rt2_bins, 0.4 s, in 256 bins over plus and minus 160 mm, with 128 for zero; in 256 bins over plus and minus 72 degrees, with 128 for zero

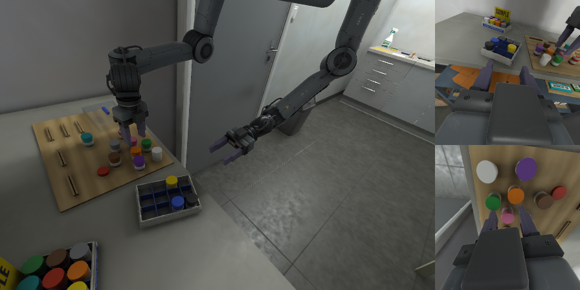R 311 -516 74, 1 0 -100, 78 -62 0, 48. L 387 -230 79, 57 -79 -21, -81 -58 0, 60. Base. Camera 876 -345 527, -76 16 -63, 9 99 14

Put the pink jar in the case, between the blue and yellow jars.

0 116 117 129 127 128 143 125 128 128 128 128 128 128 93 128 128 128
